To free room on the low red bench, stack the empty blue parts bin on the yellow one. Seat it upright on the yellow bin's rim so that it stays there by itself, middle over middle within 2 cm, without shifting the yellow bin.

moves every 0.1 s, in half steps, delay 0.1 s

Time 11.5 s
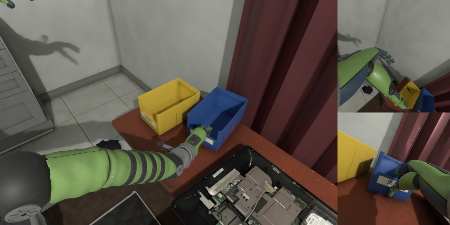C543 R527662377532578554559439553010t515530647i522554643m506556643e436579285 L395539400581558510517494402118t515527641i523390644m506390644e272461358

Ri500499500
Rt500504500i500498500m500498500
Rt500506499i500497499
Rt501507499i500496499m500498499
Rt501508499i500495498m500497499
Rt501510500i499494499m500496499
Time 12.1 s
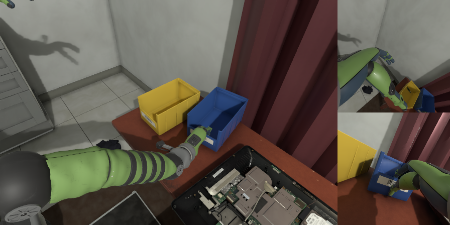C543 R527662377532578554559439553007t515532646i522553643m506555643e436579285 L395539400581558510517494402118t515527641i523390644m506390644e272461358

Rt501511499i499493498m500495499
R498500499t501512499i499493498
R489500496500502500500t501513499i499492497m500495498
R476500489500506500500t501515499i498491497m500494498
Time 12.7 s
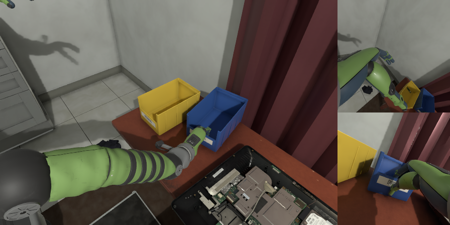C543 R526662377532578553560440553004t515533646i523552643m506553643e437576286 L395539400581558510517494402118t515527641i523390644m506390644e272461358

R424490464501518498500
R415484459501522498500
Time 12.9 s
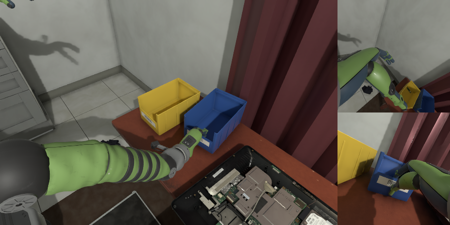C543 R523662375533578553561439551004t515533646i522552643m506552644e438570286 L395539400581558510517494402118t515527641i523390644m506390644e272461358

R416474458501522498500
R421466461501522498500e488408521
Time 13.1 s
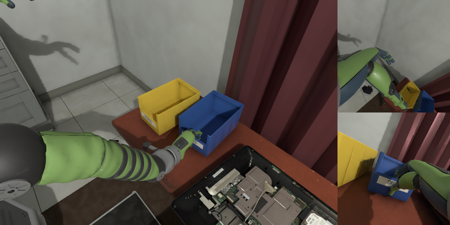C543 R515661372536578551564439547004t515533646i523551643m506552644e438562287 L395539400581558510517494402118t515527641i523390644m506390644e272461358

R438464468502518497500
R455466477502514497500
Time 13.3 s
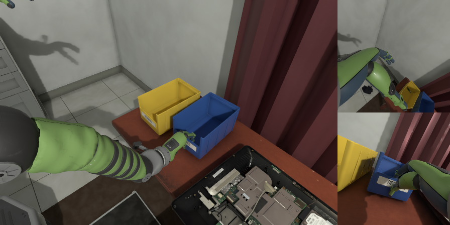C543 R511660369539578549566439544004t515533646i523551643m506552644e437554288 L395539400581558510517494402118t515527641i523390644m506390644e272461358

R475476488
hold
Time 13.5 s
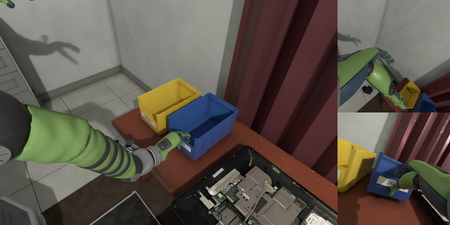C543 R505657366542578547568439540004t515533646i523551643m506552644e436549290 L395539400581558510517494402118t515527641i523390644m506390644e272461358

hold
hold
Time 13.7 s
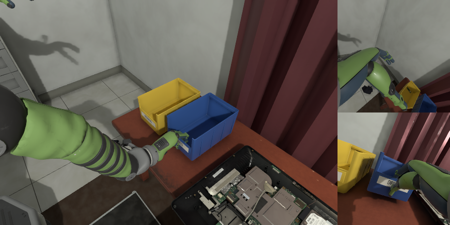C543 R504656365543578546569439540004t515533646i523551643m506552644e436547290 L395539400581558510517494402118t515527641i523390644m506390644e272461358

R498498499504500497500
Rt503518499m499494497
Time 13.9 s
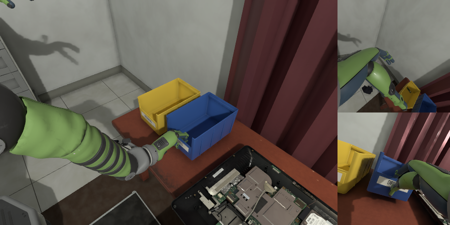C543 R504655366543578546569439539004t515533646i523551643m506552644e436547290 L395539400581558510517494402118t515527641i523390644m506390644e272461358

hold
hold
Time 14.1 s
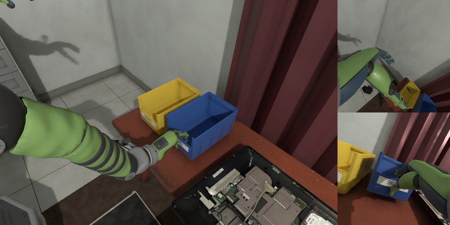C543 R504655366543578546569439539004t515533646i523551643m506552644e436547290 L395539400581558510517494402118t515527641i523390644m506390644e272461358

R500496500
R500490500
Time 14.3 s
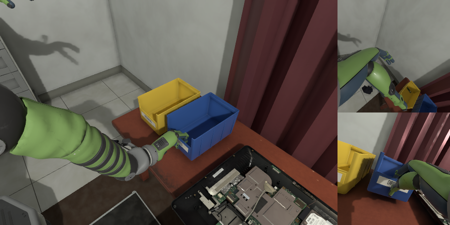C543 R504655366543578546569439539004t515532646i523551643m506551644e436547290 L395539400581558510517494402118t515527641i523390644m506390644e272461358

R500474500
R498456499
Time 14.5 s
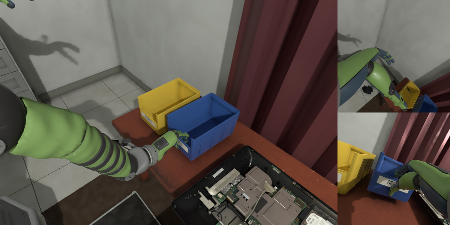C543 R504655366543578546569439539004t515532646i523551643m505551644e436547290 L395539400581558510517494402118t515527641i523390644m506390644e272461358

R498428499502502497500
R498402499
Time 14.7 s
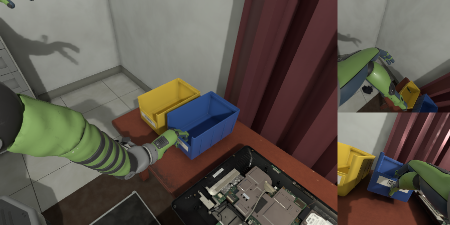C543 R504653366543578546569439539004t515532646i523551643m506551644e436545290 L395539400581558510517494402118t515527641i523390644m506390644e272461358

R496382500504502497500
R494370503504502497500
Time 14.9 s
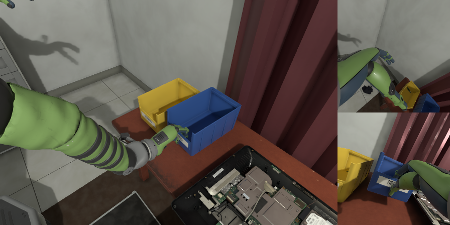C543 R504646366543577546569439538004t515532646i523551643m506551644e435539289 L395539400581558510517494402118t515527641i523390644m506390644e272461358

R485366515504504497500
R475370528
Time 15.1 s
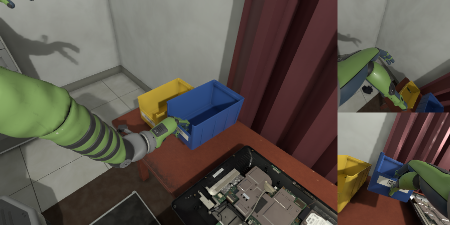C543 R503636366544577546569438538004t515532646i523551643m505551643e434530287 L395539400581558510517494402118t515527641i523390644m506390644e272461358

R455396553502504497500
R436426574
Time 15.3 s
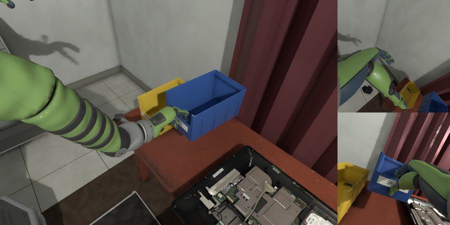C543 R502626367544577546569438537004t515532646i523551643m505551643e432522287 L395539400581558510517494402118t515527641i523390644m506390644e272461358

R421464593
R413492603502502497500
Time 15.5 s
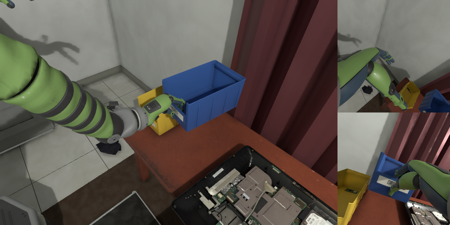C543 R500620371545577546570438536004t515532646i523551643m505551643e428517288 L395539400581558510517494402118t515527641i523390644m506390644e272461358

R412516604502504497500
R412528604
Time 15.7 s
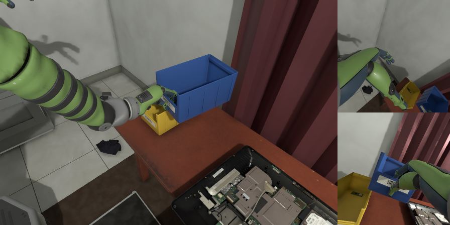C543 R492618380545577546570438536004t515532646i523551643m505551643e424517293 L395539400581558510517494402118t515527641i523390644m506390644e272461358

R415536599
R422540591
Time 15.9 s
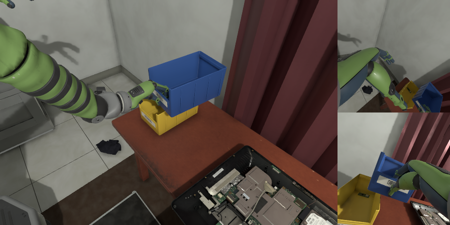C543 R487619386546576546570438535004t515532646i522551643m505551643e420519299 L395539400581558510517494402118t515527641i523390644m506390644e272461358

R435536576502502497500
R449532559
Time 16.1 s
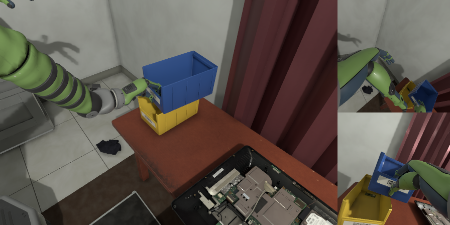C543 R479623396546576545570438535004t515532646i523551643m505551643e417523305 L395539400581558510517494402118t515527641i523390644m506390644e272461358

R467522539504502497500
R479514521
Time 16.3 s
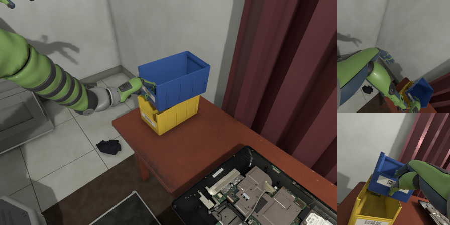C543 R476625400546576545570438534004t515532646i522551643m505551643e414527309 L395539400581558510517494402118t515527641i523390644m506390644e272461358

R490506510
Ri498489495m500495497
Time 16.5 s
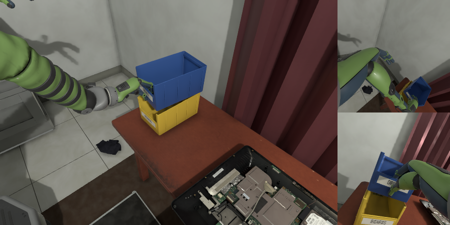C543 R473627403546576545570437534004t515532646i523551643m505551643e413529310 L395539400581558510517494402118t515527641i523390644m506390644e272461358

hold
hold
